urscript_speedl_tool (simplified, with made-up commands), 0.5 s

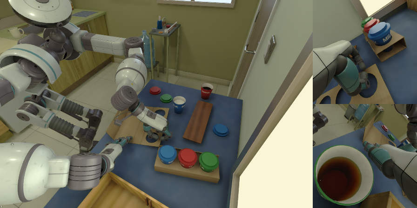R -180 649 329, 11 99 1, 22 -3 98, 35, tips 73 128 92, 38 177 120, 6 190 125. L -1 622 447, 16 99 -4, -96 16 23, 0, tips 24 -44 133, 27 -72 135, 9 -55 80. Camera 631, -2 67 74, 100 3 0

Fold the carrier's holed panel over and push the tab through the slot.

right: speedl(in_tool([0.000, 0.000, 0.000, 0.00, 0.00, 0.00]), a=5)
right: rq_move(212)
right: set_thumb([0.000, 0.000, 0.000])
right: set_index([0.001, -0.001, 0.001])
right: set_middle([-0.001, -0.001, 0.003])
left: speedl(in_tool([-0.001, 0.013, -0.098, 0.68, 0.00, 0.00]), a=5)
left: rq_move(254)
left: set_thumb([0.000, 0.000, 0.000])
left: set_index([0.000, 0.000, 0.000])
left: set_middle([0.000, 0.000, 0.000])
